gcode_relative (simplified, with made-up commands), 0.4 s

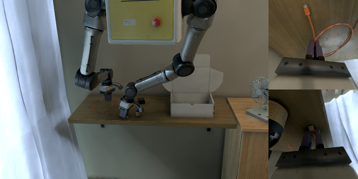R 213 211 18, 4 34 -94, -99 10 0, 14. L 353 367 48, 1 0 -100, -95 32 0, 4. Base. Camera -1110 -295 683, 89 29 -34, 30 -95 -4

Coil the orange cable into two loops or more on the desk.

T1 G91 G1 X0.0 Y0.0 Z0.0 A0.0 B0.0 C0.0 S10.8
T2 G91 G1 X-8.1 Y-5.9 Z18.9 A-0.9 B-1.7 C-30.9 S4.8
